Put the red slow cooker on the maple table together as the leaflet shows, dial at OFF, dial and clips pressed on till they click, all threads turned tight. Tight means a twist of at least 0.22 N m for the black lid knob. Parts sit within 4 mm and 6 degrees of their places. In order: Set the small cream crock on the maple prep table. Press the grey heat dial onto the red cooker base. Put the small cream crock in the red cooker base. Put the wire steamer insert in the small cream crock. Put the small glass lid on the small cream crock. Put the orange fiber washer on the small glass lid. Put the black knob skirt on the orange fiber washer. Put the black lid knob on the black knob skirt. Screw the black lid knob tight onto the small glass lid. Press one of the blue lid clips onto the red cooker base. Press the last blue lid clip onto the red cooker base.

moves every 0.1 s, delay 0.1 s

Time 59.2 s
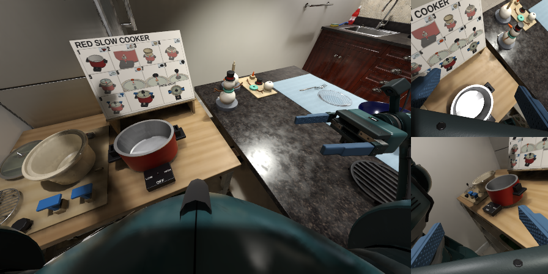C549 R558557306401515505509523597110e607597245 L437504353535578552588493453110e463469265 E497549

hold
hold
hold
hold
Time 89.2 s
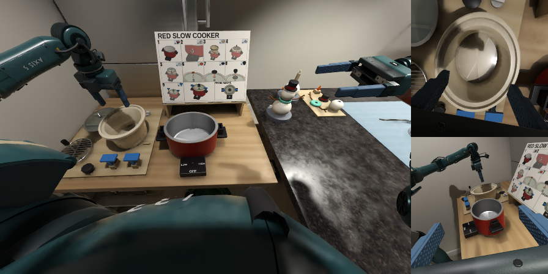C548 R575541336403517515515500599110e608570267 L412579362501600507600500493086e380539292 E527549

E608500
E575500
hold
hold
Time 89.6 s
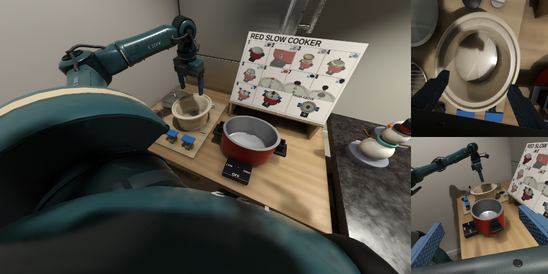C548 R617540287421517559560500580110e613569211 L485578387504600506585500447086e423539341 E549549

hold
hold
hold
hold
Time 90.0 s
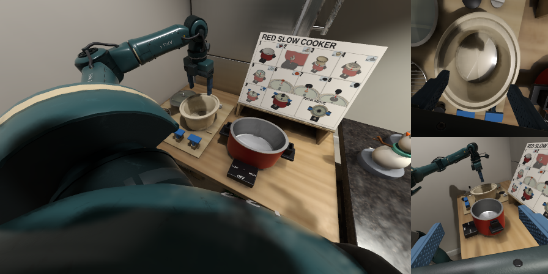C548 R620540280425517563564500577110e611569204 L494578388504600506581500442086e430539345 E550549

hold
hold
hold
hold
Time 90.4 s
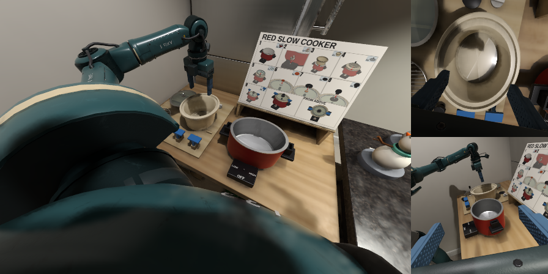C548 R620540280425517563564500576110e611569204 L494578388504600506581500442086e430539345 E550549

hold
hold
hold
hold
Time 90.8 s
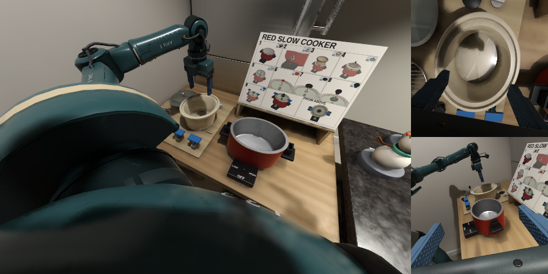C548 R620540280425517563564500576110e611569204 L494578388504600506581500442086e430539345 E550549

hold
hold
hold
hold
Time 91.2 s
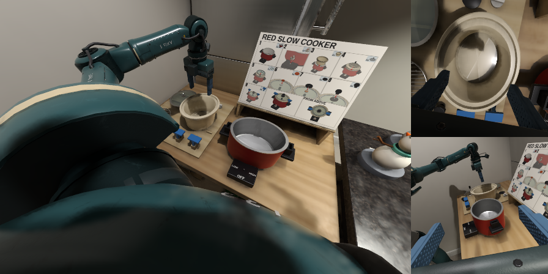C548 R620540280425517563564500576110e611569204 L494578388504600506581500442086e430539345 E550549

hold
hold
hold
hold
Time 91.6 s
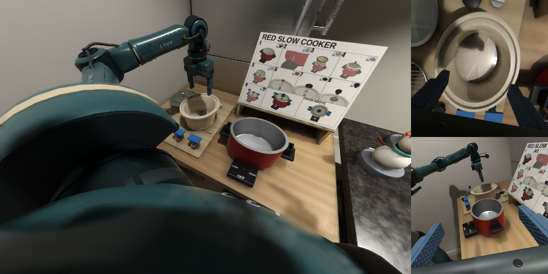C548 R620540280425517563564500576110e611569204 L494578388504600506581500442086e430539345 E550549

hold
hold
hold
hold
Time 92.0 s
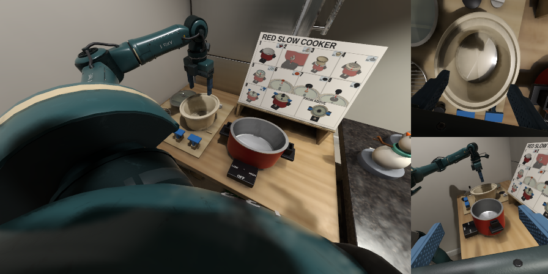C548 R620540280425517563564500576110e611569204 L494578388504600506581500442086e430539345 E550549

hold
hold
hold
hold
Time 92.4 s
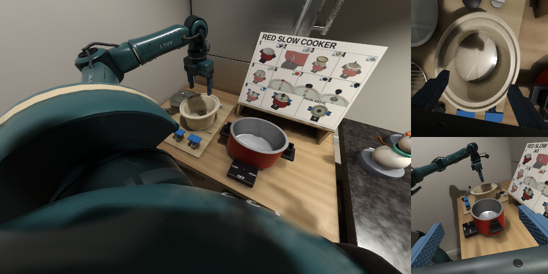C548 R620540280425517563564500576110e611569204 L494578388504600506581500442086e430539345 E550549

hold
hold
hold
hold
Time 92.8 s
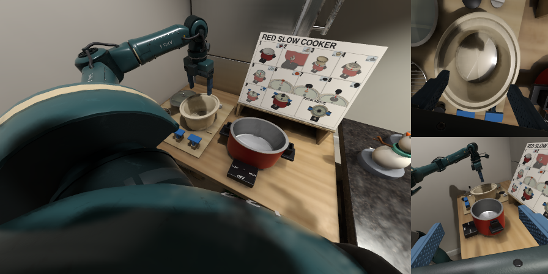C548 R620540280425517563564500576110e611569204 L494578388504600506581500442086e430539345 E550549

hold
hold
hold
hold
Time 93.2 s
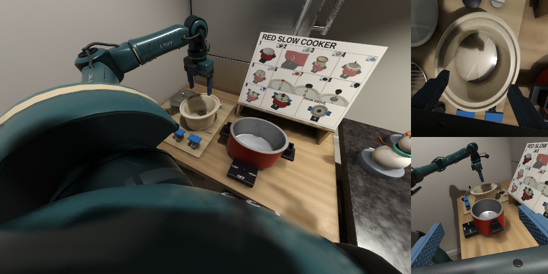C548 R620540280425517563564500576110e611569204 L494578388504600506581500442086e430539345 E550549

hold
hold
hold
hold
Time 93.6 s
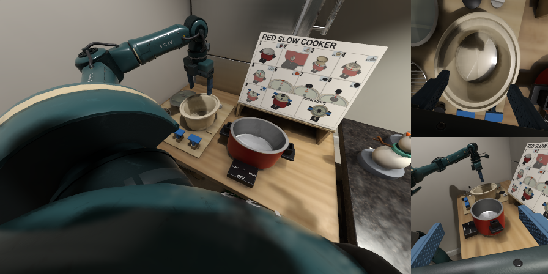C548 R620540280425517563564500576110e611569204 L494578388504600506581500442086e430539345 E550549

hold
hold
hold
hold
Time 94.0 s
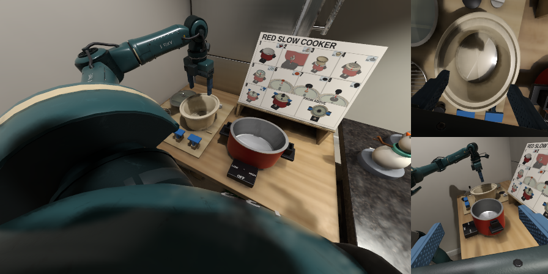C548 R620540280425517563564500576110e611569204 L494578388504600506581500442086e430539345 E550549

hold
hold
hold
hold
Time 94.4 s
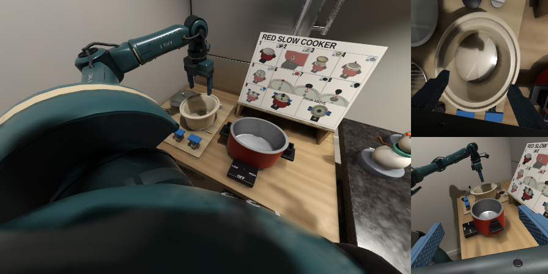C548 R620540280425517563564500576110e611569204 L494578388504600506581500442086e430539345 E550549

hold
hold
hold
hold
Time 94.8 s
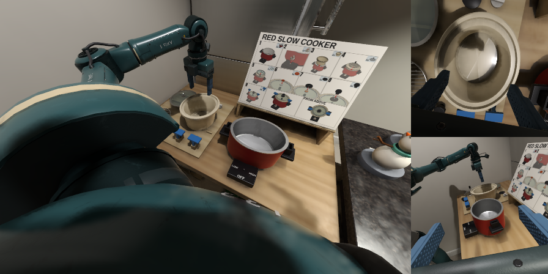C548 R620540280425517563564500576110e611569204 L494578388504600506581500442086e430539345 E550549

hold
hold
hold
hold
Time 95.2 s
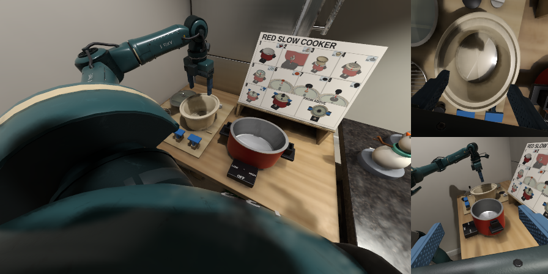C548 R620540280425517563564500576110e611569204 L494578388504600506581500442086e430539345 E550549

hold
hold
hold
hold
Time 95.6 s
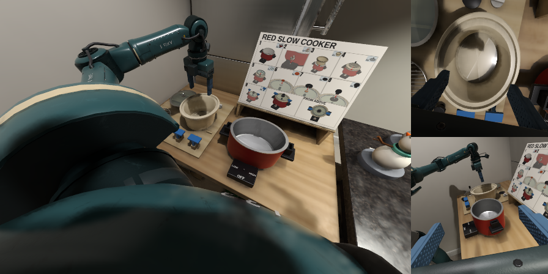C548 R620540280425517563564500576110e611569204 L494578388504600506581500442086e430539345 E550549

hold
hold
hold
hold
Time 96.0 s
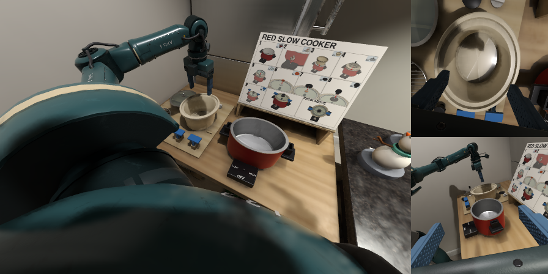C548 R620540280425517563564500576110e611569204 L494578388504600506581500442086e430539345 E550549

hold
hold
hold
hold
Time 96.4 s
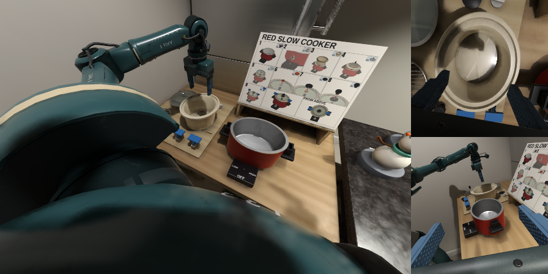C548 R620540280425517563564500576110e611569204 L494578388504600506581500442086e430539345 E550549

hold
hold
hold
hold
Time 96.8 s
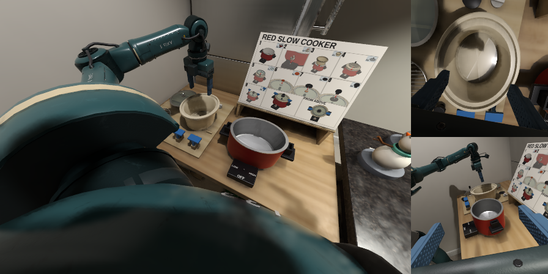C548 R620540280425517563564500576110e611569204 L494578388504600506581500442086e430539345 E550549

hold
hold
hold
hold
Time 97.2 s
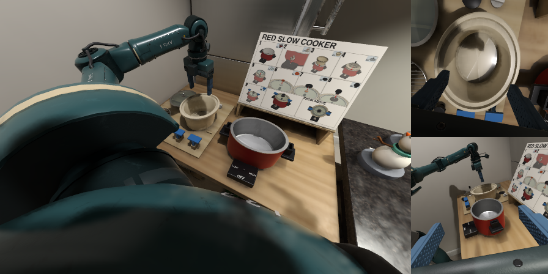C548 R620540280425517563564500576110e611569204 L494578388504600506581500442086e430539345 E550549

hold
hold
hold
hold
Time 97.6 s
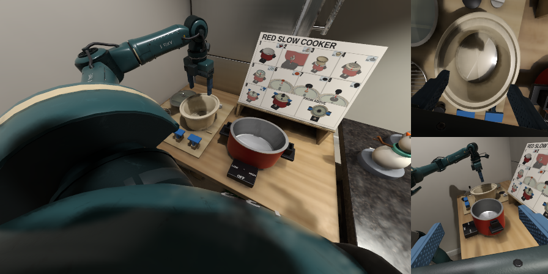C548 R620540280425517563564500576110e611569204 L494578388504600506581500442086e430539345 E550549

hold
hold
hold
hold
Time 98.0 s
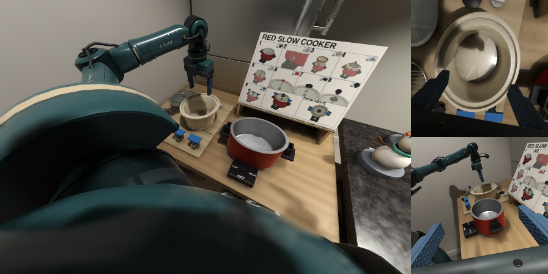C548 R620540280425517563564500576110e611569204 L494578388504600506581500442086e430539345 E550549

hold
hold
hold
hold
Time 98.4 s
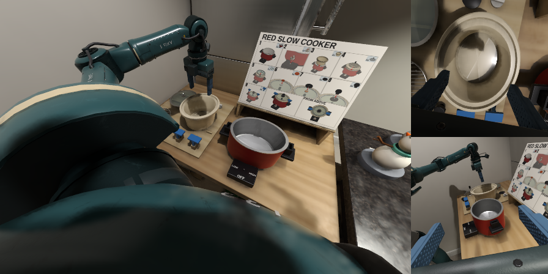C548 R620540280425517563564500576110e611569204 L494578388504600506581500442086e430539345 E550549

hold
hold
hold
hold
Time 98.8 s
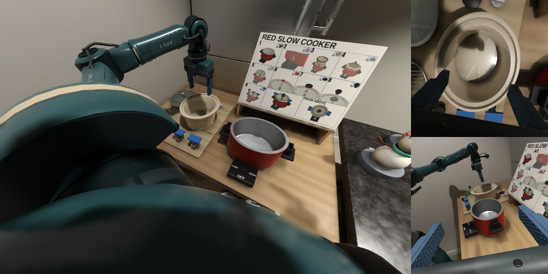C548 R620540280425517563564500576110e611569204 L494578388504600506581500442086e430539345 E550549

hold
hold
hold
hold
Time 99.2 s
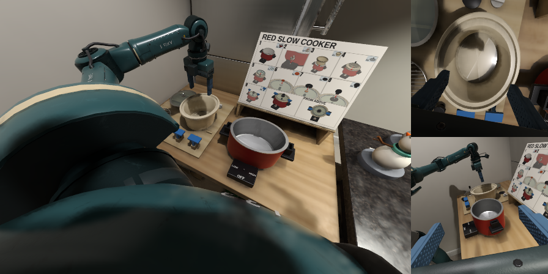C548 R620540280425517563564500576110e611569204 L494578388504600506581500442086e430539345 E550549

hold
hold
hold
hold
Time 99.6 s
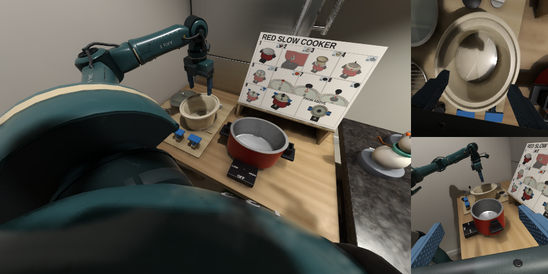C548 R620540280425517563564500576110e611569204 L494578388504600506581500442086e430539345 E550549

hold
hold
hold
hold
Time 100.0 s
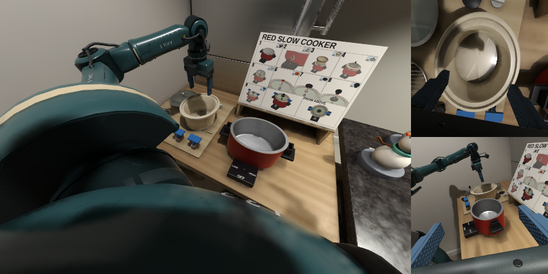C548 R620540280425517563564500576110e611569204 L494578388504600506581500442086e430539345 E550549

hold
hold
hold
L499513501500499500500
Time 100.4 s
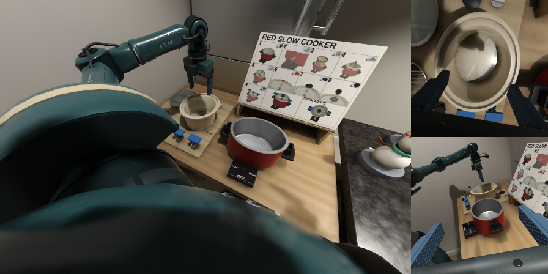C548 R620540280425517563564500576110e611569204 L494578388504600506581500442086e430539345 E550549

L499526501499498500500
L499535501
L499537501500498500500
L499538500
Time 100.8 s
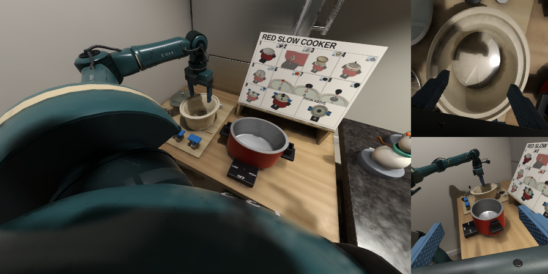C548 R620540280425518563564500576110e611569204 L494592389504600505583500444086e429540344 E550549

L499538500
L499538500
L500536500
L500530499
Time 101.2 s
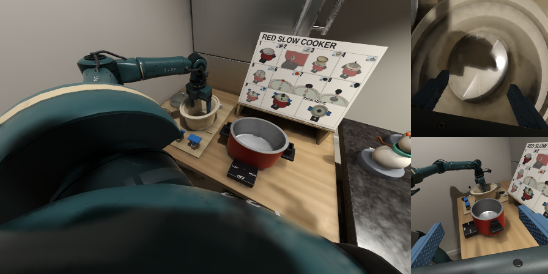C548 R620540280425518563564500576110e611569204 L494608389504600505583500444086e429543345 E550549

L500524500
L500519500
L500517500500500500524
L500510500
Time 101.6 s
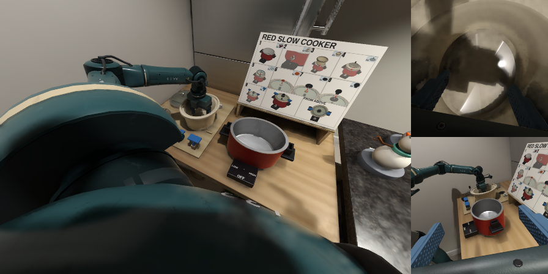C548 R620540280425518563564500576110e611569204 L494618389504600506583500445091e431545345 E550549

hold
L500500499
hold
hold
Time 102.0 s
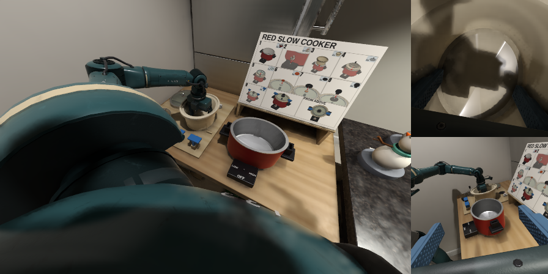C548 R620540280425518563564500576110e611569204 L494619389504600506583500444103e431545345 E550549

hold
hold
hold
hold
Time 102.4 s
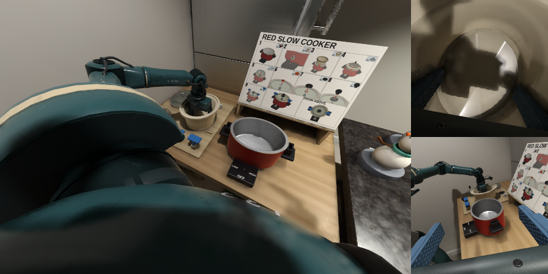C548 R620540280425518563564500576110e611569204 L494619389504600506583500444103e431545345 E550549

hold
hold
hold
hold
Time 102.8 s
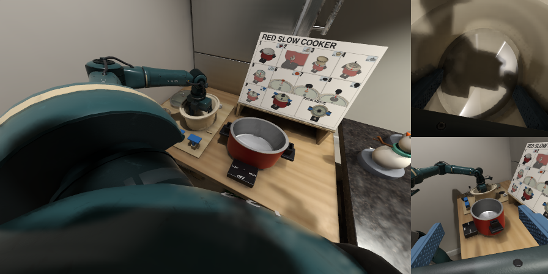C548 R620540280425518563564500576110e611569204 L494619389504600506583500444103e431545345 E550549

hold
hold
hold
hold
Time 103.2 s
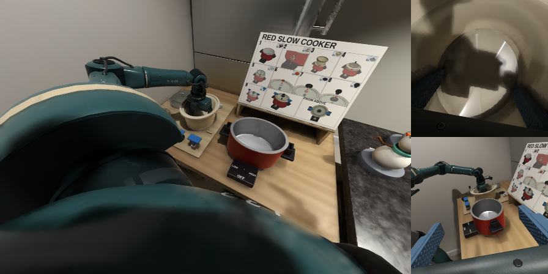C548 R620540280425518563564500576110e611569204 L494619389504600506583500444103e431545345 E550549

hold
hold
hold
hold
